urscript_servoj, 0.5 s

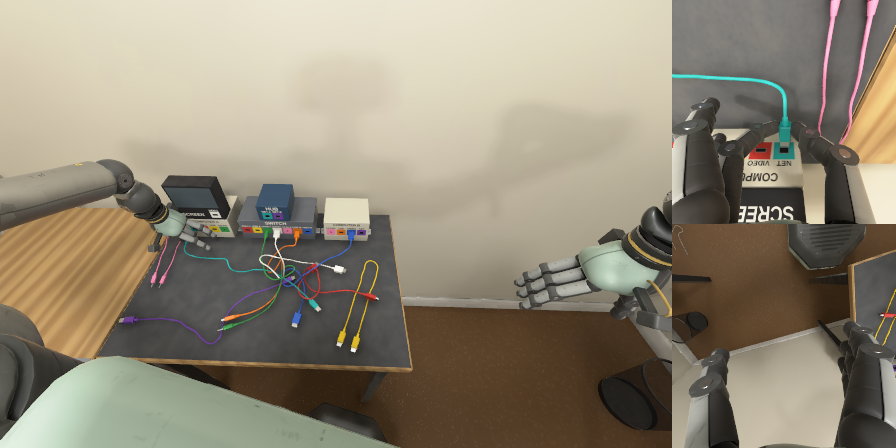R joints 144 57 -139 125 -75 21 59, 424 -329 276, 0 0 -100, 0 100 0, 126, tips 0 -75 145, 23 74 147, 0 74 147, -23 74 147. L joints 89 77 -114 78 -52 2 10, 502 618 54, 22 4 -97, -14 99 1, 9, tips 0 15 144, 23 -78 145, 0 -11 146, -23 -78 145. Torso joints 796. Base. Camera 130 21 699, 64 17 -75, 25 -97 0
servoj([2.5158, 1.0028, -2.4272, 2.1873, -1.3020, 0.3655, 1.0262]) # right
rq_move(0) # right
set_thumb([0.000, -0.075, 0.145]) # right
set_index([0.023, 0.074, 0.147]) # right
set_middle([0.000, 0.074, 0.147]) # right
set_ring([-0.023, 0.074, 0.147]) # right
servoj([1.5533, 1.3464, -1.9983, 1.3574, -0.9109, 0.0365, 0.1822]) # left
rq_move(238) # left
set_thumb([0.000, 0.015, 0.144]) # left
set_index([0.023, -0.078, 0.145]) # left
set_middle([0.000, -0.011, 0.146]) # left
set_ring([-0.023, -0.078, 0.145]) # left
set_torso([0.796])
set_base([0.000, 0.000, 0.0000])

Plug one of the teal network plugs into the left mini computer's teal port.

servoj([2.5166, 1.0036, -2.4272, 2.1883, -1.3024, 0.3654, 1.0266]) # right
servoj([1.5350, 1.2961, -1.9879, 1.2699, -0.9024, 0.1012, 0.1832]) # left
rq_move(255) # left
set_thumb([0.000, -0.003, 0.136]) # left
set_middle([0.000, 0.017, 0.130]) # left
